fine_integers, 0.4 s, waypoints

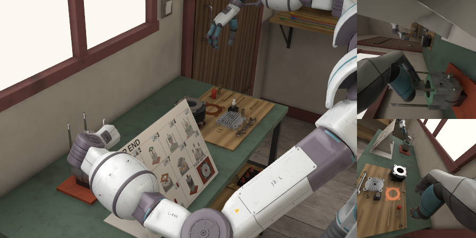R 577 -706 274, 0 0 -100, 65 76 0, 56, tips 21 20 153, 30 96 154, 6 96 155. L 803 83 179, 63 -47 -62, 40 88 -26, 0, tips 30 -55 100, 26 -60 154, 8 -55 93. Base. Camera 178 1207 1038, 25 -82 -51, -95 -31 3
57706,-70580,27444,-10819,-29482,-12,5633,2142,1957,15301,3006,9612,15423,566,9649,15458,80274,8310,17933,3461,22612,-5194,0,2958,-5450,9978,2604,-6045,15393,830,-5482,9299,0,0,0

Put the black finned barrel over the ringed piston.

57730,-70576,27440,-10818,-29482,-11,5634,2159,1946,15301,3002,9618,15420,567,9627,15507,78302,8788,19034,4097,23848,-6189,0,2957,-5536,9981,2569,-5983,15402,829,-5480,9286,5,13,2
